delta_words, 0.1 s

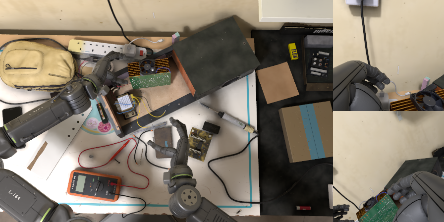R -12 915 113, -69 38 62, 69 9 72, 76, tips 13 -5 104, 18 84 105, 3 83 105, -10 84 102, -23 84 88. L -138 1014 329, 69 70 15, 14 7 -99, 73, tips 13 3 105, 18 -82 106, 4 -82 106, -10 -82 102, -23 -82 89. Camera 1191, 0 98 19, 100 0 0

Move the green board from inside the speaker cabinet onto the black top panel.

R right 0 close 1t500500500i500500500m500501500r500500500l500500500 L right 10 down 18 away 3 cw 1 open 1t500501500i500499500m500499500r500499500l500498499
